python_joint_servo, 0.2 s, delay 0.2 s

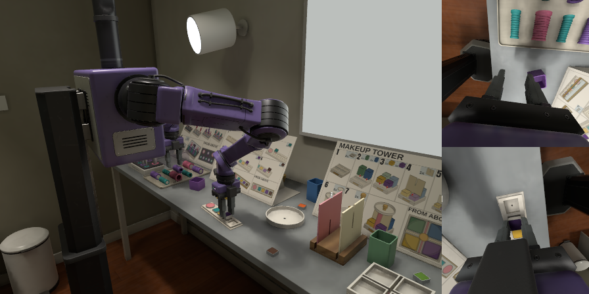R joints 80 31 58 109 49 70 -24, 368 -93 38, 0 0 -100, -100 -2 0, 27. L joints 123 74 25 134 -89 -71 -10, 330 290 131, 0 0 -100, 100 2 0, 44. Torso joints 833. Base. Camera -150 -916 570, 50 82 -28, 85 -53 -4
right.servo_j([1.396, 0.534, 1.020, 1.894, 0.847, 1.215, -0.411])
right.gripper.move(0.027)
left.servo_j([2.140, 1.294, 0.431, 2.333, -1.548, -1.236, -0.175])
left.gripper.move(0.044)
torso.move(0.833)
base.move(0.000, 0.000, 0.000)

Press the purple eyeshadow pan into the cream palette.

right.servo_j([1.383, 0.527, 1.017, 1.877, 0.842, 1.204, -0.409])
right.gripper.move(0.000)
